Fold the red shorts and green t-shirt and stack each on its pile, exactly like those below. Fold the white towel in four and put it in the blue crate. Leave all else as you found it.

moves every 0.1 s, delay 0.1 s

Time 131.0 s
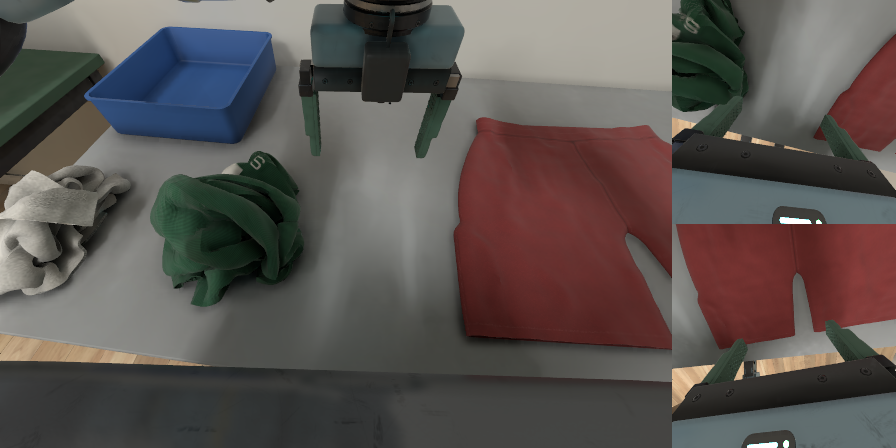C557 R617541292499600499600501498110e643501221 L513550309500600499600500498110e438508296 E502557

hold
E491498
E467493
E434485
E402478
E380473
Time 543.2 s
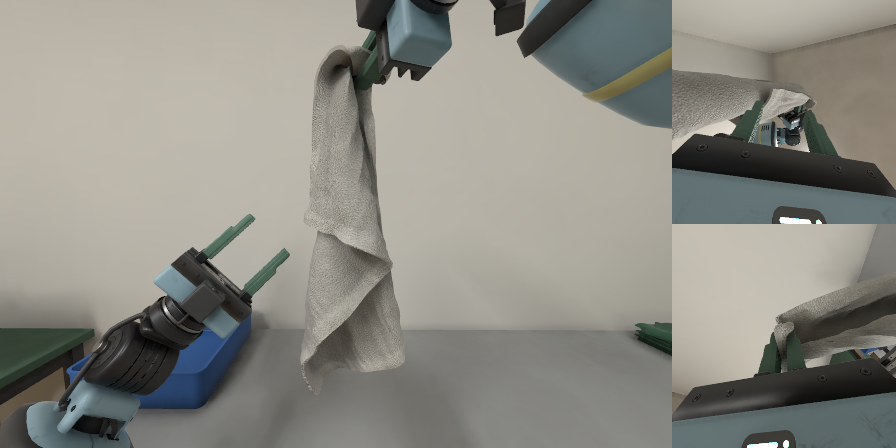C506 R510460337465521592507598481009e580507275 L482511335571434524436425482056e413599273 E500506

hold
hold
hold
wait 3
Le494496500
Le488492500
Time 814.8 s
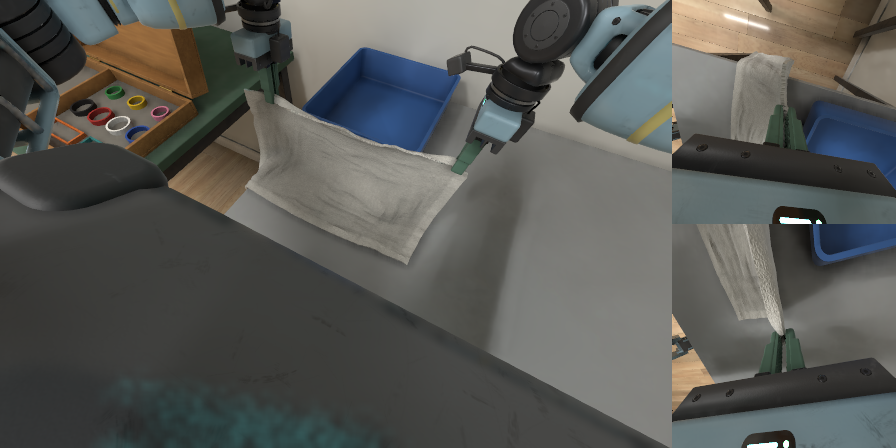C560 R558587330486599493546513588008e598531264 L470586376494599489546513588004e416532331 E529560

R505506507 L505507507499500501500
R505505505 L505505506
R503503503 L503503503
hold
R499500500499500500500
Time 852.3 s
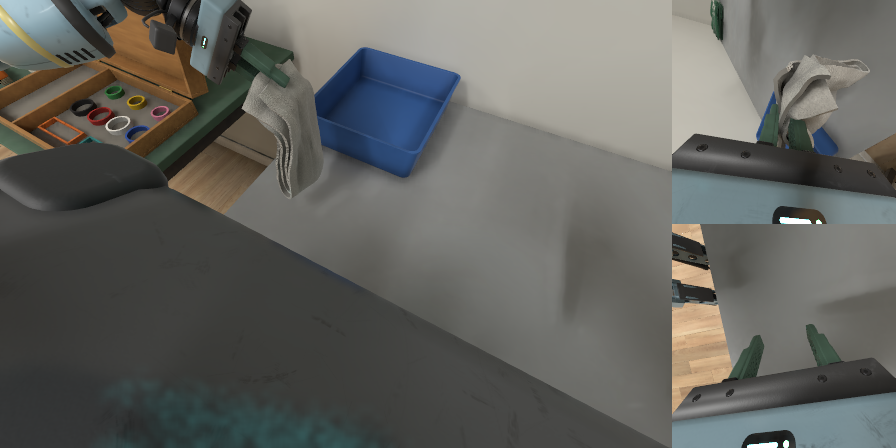C560 R610585250463591520546500589060e632536161 L483559349579559484442581511013e382536308 E529560

L512478500500490499494
L512477502500489499494
L512477503499489499494
L513478505499489499500
L513481506500489499500
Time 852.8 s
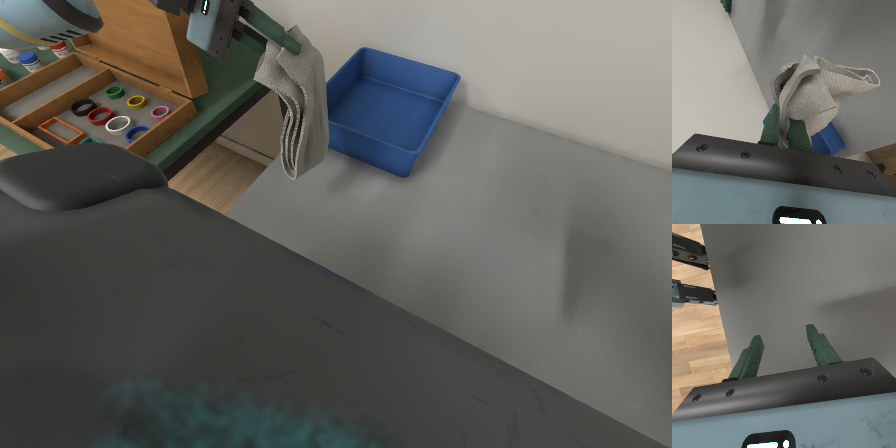C560 R610585250463591520546500589060e632536161 L490547350582558499442582499012e383534310 E529560

L513484506500489499500
L513487508499489499500
L513491509499489499500
L513494510500489499500
L513495512500489500500
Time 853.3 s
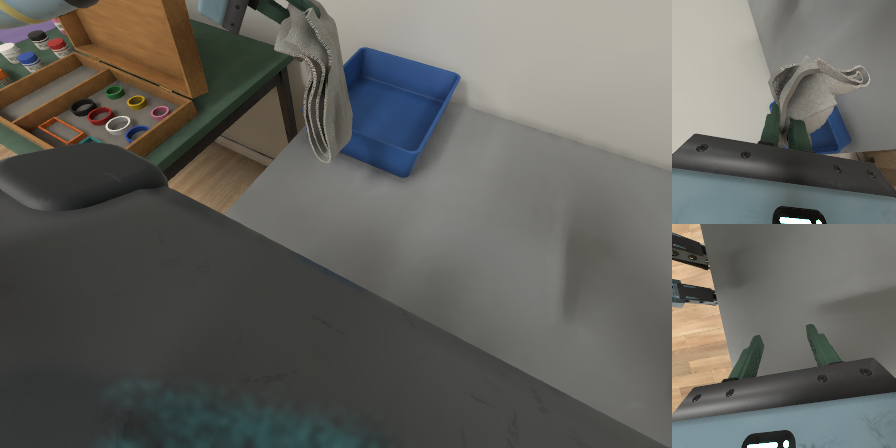C560 R610585250463591519546500589060e632536161 L497540354581557514444582488012e386532313 E529560

L514496514499489500500
L515496516499489499500
L515496517500489499500
L515497519500490499500e516493511
L515497520500490499500
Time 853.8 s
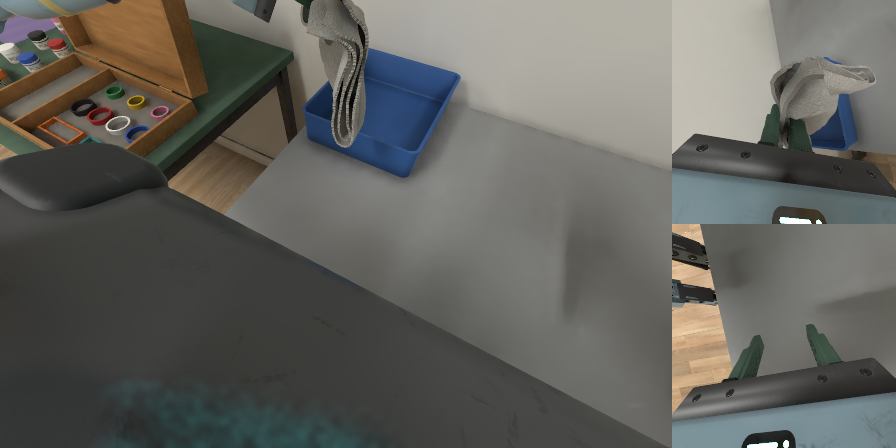C560 R610585250463591519546500589060e632536161 L504538362577557530448582477012e394530319 E529560

L515497520500489499500
L515498520499489499500
L515498521500489499500
L514499520500490500500
L513499520500491500500
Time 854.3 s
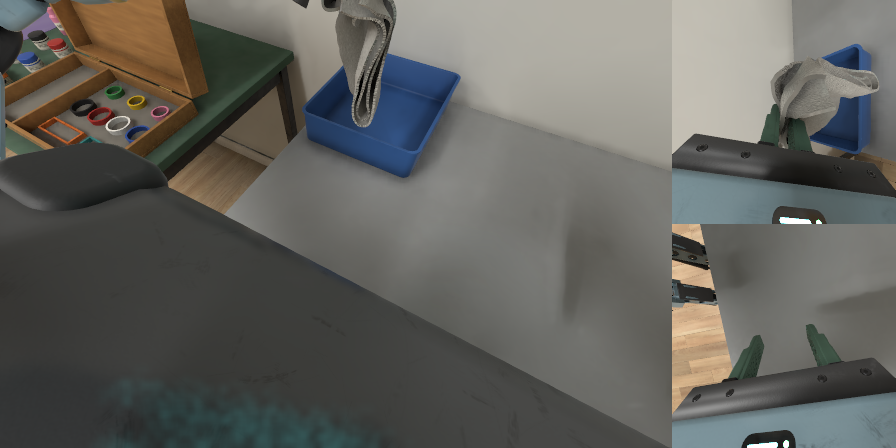C560 R610585250463591519546500589060e632536161 L513537373570556544455583467012e404527325 E529560

L512500520500492499500
L512501520500493499500e518496507
L512501520500493499500e517496506
L512501520500493499500e518497506
L512503520500494500500
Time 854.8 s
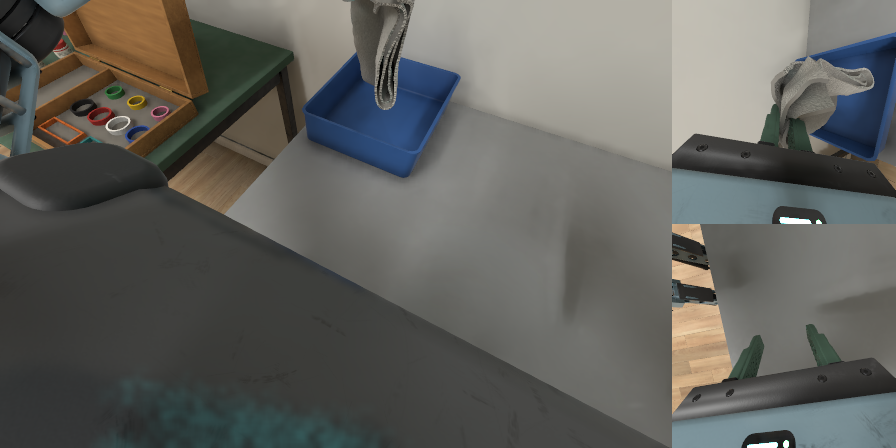C560 R610585250463591520546500589060e632536161 L520537384563555554460583461012e415525330 E529560

L511502520500494499500
L511503519500494499500
L511503519501495499500
L511503519501495500500
L510504519500494499500
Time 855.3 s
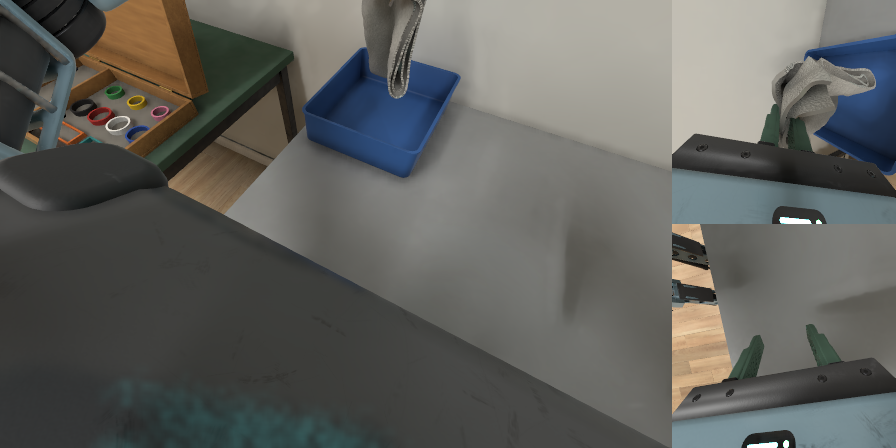C560 R610585250463591519546500589060e632536161 L526539396558555561465584458012e425525333 E529560

L510504518500494499500
L509504517500496500500
L509504516500497500500
L509505516501497499500e515500501
L508506516501496499500e516499501
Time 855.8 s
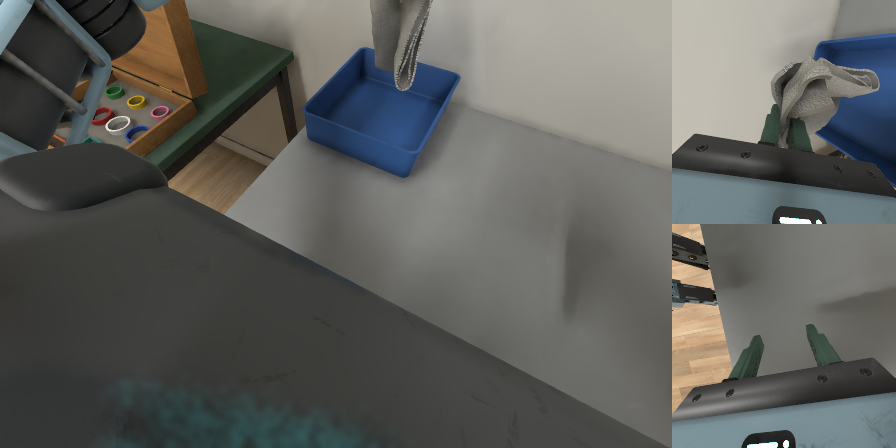C560 R610585250463591520546500589060e632536161 L531541406552555565468584455012e436526335 E529560

L508507515
L508508514500497500500
L507508513
L507508513501497499500
L506508512
